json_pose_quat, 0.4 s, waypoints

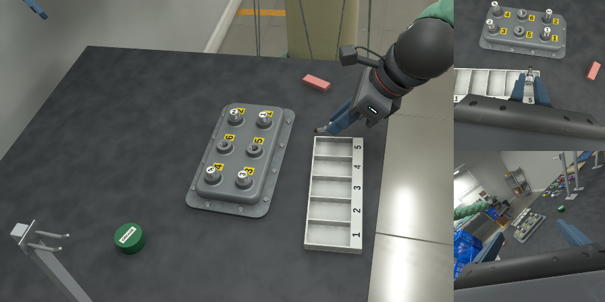R 814 -269 286, 47 84 -27, 80 -54 -27, 110. L 862 266 88, 9 -61 -79, -99 -1 -10, 19. Camera 1468 388 718, -58 -34 -74, -35 92 -15
{"right": {"position": [0.814, -0.269, 0.286], "rotation": [0.374, -0.738, -0.301, -0.474], "gripper": 0.110}, "left": {"position": [0.862, 0.266, 0.088], "rotation": [0.191, 0.662, -0.676, 0.262], "gripper": 0.019}}

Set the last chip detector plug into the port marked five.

{"right": {"position": [0.814, -0.270, 0.286], "rotation": [0.374, -0.737, -0.301, -0.475]}, "left": {"position": [0.882, 0.222, 0.132], "rotation": [0.054, 0.588, -0.792, 0.156], "gripper": 0.000}}
